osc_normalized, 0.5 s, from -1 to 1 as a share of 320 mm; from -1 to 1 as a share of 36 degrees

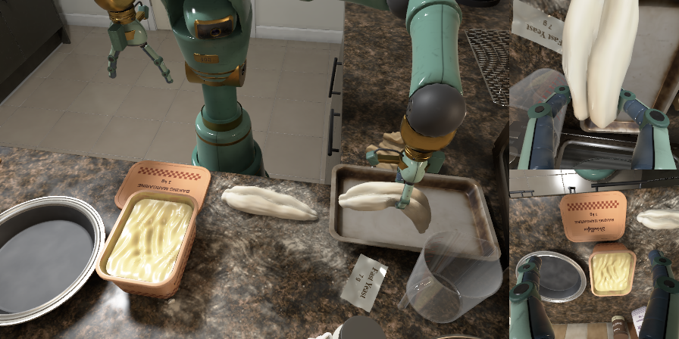R 341 -27 264, 0 0 -100, 0 100 0, 83, tips 0 -50 96, 0 49 97. L 426 411 136, 2 0 -100, -100 2 -2, 20, tips 0 18 97, 0 -13 98. Camera 824 256 612, -66 -13 -74, -17 98 -2

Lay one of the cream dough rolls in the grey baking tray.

[0.000, 0.000, 0.000, 0.000, 0.000, 0.000, -1.00, 0.000, 0.000, 0.000, 0.000, 0.000, 0.000, -0.083, 0.140, -0.072, 0.002, 0.031, 0.014, 0.88, 0.000, 0.000, 0.000, 0.000, 0.000, 0.000]
